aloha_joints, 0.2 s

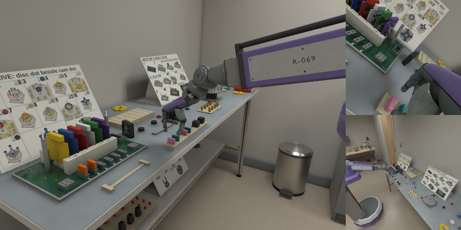R joints 29 74 30 17 -40 -27, 594 -245 67, 1 0 -100, 98 -20 1, 20, tips 15 21 122, 16 74 123, 6 36 87, -8 32 78, -18 32 70. Torso joints 704. Base. Camera 337 520 394, 30 -90 -32, -95 -32 2
[0.505, 1.299, 0.030, 0.292, -0.692, -0.469, 0.21, 0.015, 0.021, 0.122, 0.016, 0.074, 0.123, 0.006, 0.036, 0.087, -0.008, 0.032, 0.078, -0.018, 0.032, 0.070, 0.704, 0.000, 0.000, 0.000]

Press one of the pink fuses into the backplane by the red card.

[0.505, 1.286, 0.032, 0.289, -0.678, -0.470, 0.21, 0.015, 0.020, 0.122, 0.015, 0.074, 0.123, 0.006, 0.036, 0.086, -0.008, 0.032, 0.078, -0.018, 0.033, 0.071, 0.704, 0.000, 0.000, 0.000]
